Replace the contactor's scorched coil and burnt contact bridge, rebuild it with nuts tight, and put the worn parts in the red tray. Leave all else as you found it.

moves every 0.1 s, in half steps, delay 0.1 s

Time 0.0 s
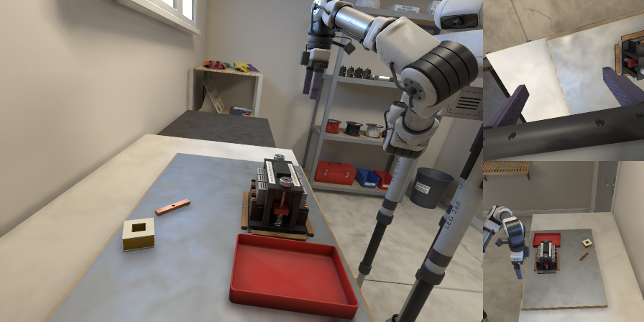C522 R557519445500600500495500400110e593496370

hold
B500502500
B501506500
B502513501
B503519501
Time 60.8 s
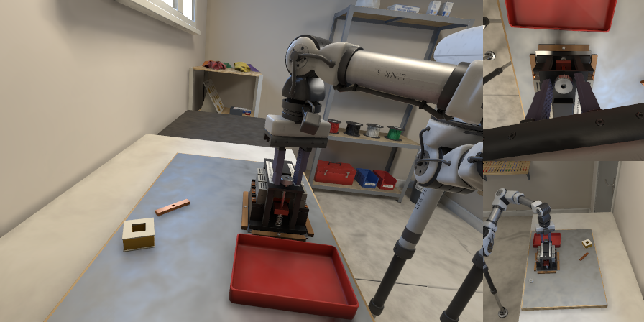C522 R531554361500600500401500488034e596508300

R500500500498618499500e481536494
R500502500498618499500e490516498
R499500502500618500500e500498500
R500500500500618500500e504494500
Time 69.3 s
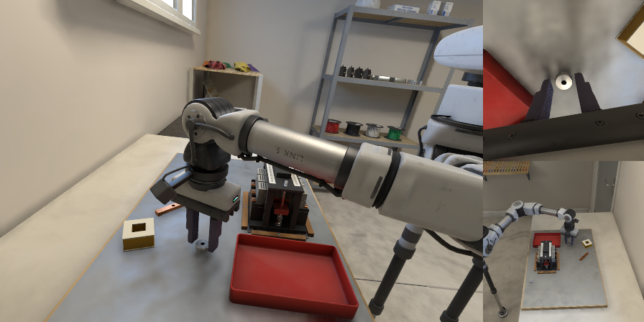C522 R493577340500600500409500543034e575526305

R508410508500518500540
R515402515500536500540
R532406532500548500540
R549418548500554500535e513474501
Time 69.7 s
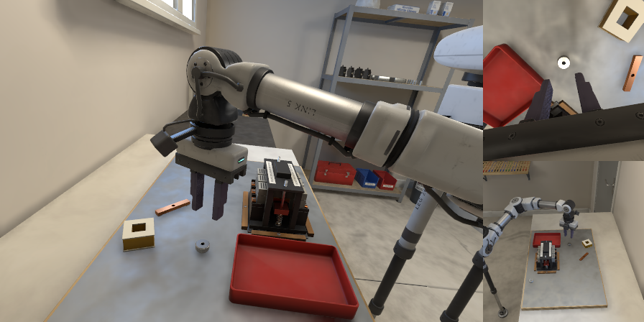C522 R496558343500600500419500558049e576517307

R561436560500556500500
R569454566500558500500
R576468571501558498500e524464500
R581480575501558498500e524466500
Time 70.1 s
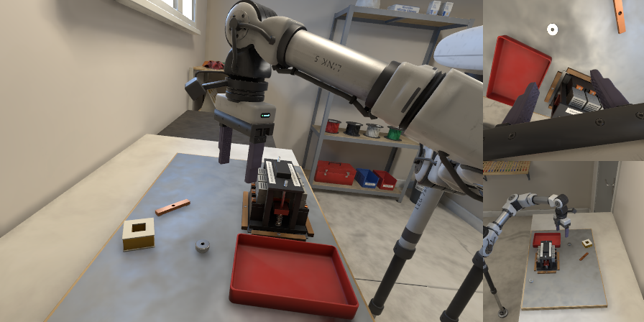C522 R509545356499600500450500587077e580512306

R582492578501556498500
R579502574501552498500
R568520565501546498500
R554538552501536498500
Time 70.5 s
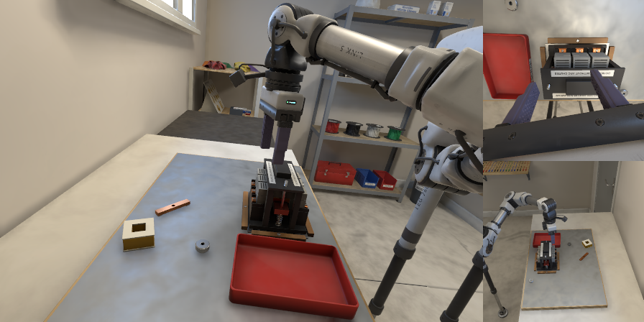C522 R524543370499600500485500599077e582510306

R529548528501520498500
R509548509
R500536500
R500524500500500500474
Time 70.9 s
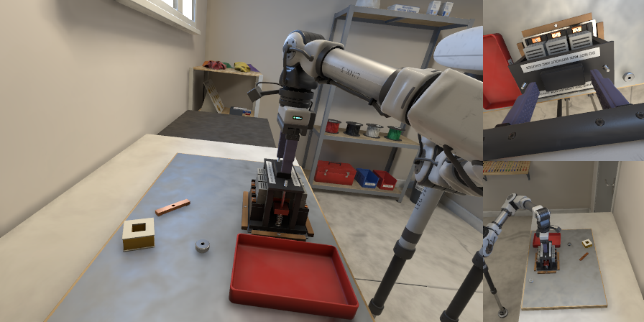C522 R532552377500600499502501600077e580515305

R500512500
R500504500
hold
hold
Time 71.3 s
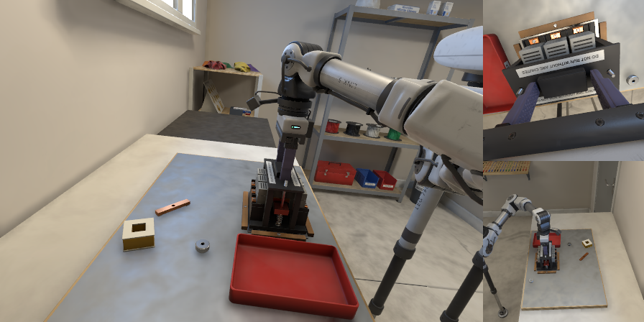C522 R532555377500600499502501600071e580516305

hold
hold
hold
R500470500
R494444499
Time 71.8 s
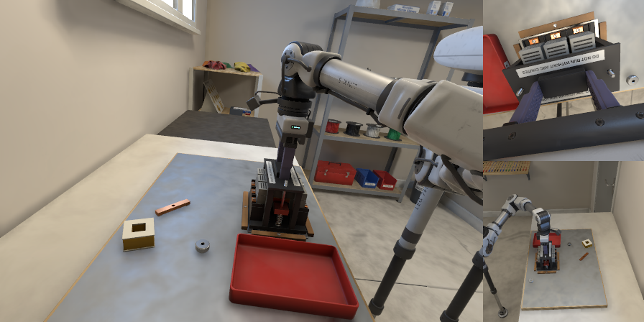C522 R532555377500600499502501600063e580515305

R469442495
R441454489
R415474484
R401494480
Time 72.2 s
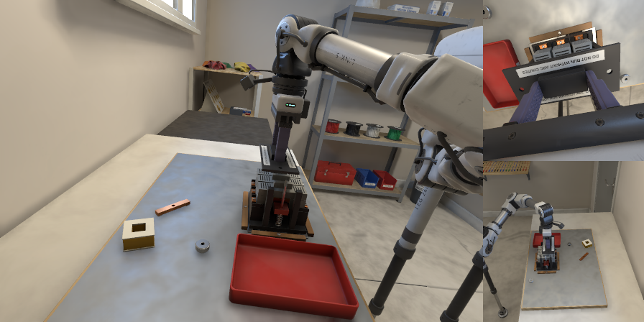C522 R523543376500600500502500600063e576511310

R403522481
R413552484
R434580486
R454598491e480556496
